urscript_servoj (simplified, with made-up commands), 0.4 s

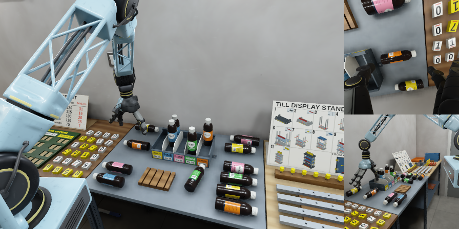R joints 32 49 36 103 -40 41 -36, 732 -69 137, 3 2 -100, 48 88 3, 139, tips 0 -83 176, 30 124 158, 0 80 179, -30 125 157. Torso joints 607. Base. Camera -229 -406 717, 88 11 -47, 9 -99 -6
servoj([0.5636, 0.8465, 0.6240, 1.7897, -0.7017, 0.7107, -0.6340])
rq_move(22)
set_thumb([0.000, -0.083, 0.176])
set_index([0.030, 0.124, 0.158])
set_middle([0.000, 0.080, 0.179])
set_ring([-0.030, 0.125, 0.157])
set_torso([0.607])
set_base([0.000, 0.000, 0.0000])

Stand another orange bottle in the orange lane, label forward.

servoj([0.3219, 0.7678, 0.3790, 1.8630, -0.7038, 0.5154, -0.0677])
rq_move(66)
set_thumb([0.000, -0.071, 0.176])
set_index([0.030, 0.125, 0.157])
set_middle([0.000, 0.063, 0.178])
set_base([0.000, 0.000, -0.0001])
